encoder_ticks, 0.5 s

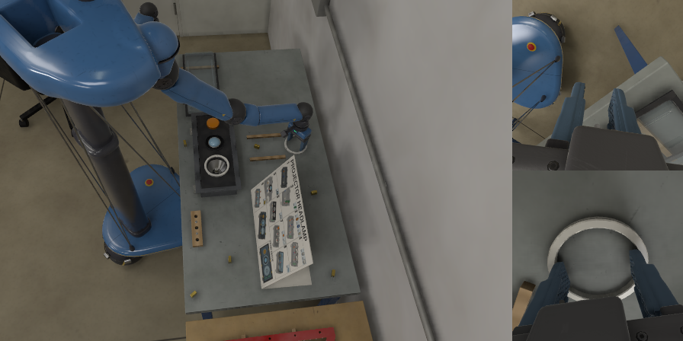R joints 26 34 43 0 -77 -26, 560 -453 20, 0 0 -100, 0 -100 0, 65. L joints 20 0 109 1 -110 70, 408 334 112, 0 -2 -100, 100 0 0, 28. Torso joints 784. Base. Camera -397 -1027 1587, 39 33 -86, 70 -71 6
2347,2435,2542,2046,1166,1750,65,2279,2050,3289,2058,800,2841,28,784,0,0,2048

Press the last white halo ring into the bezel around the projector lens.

2346,2437,2536,2046,1172,1751,80,2278,2052,3287,2057,800,2843,28,784,0,0,2048
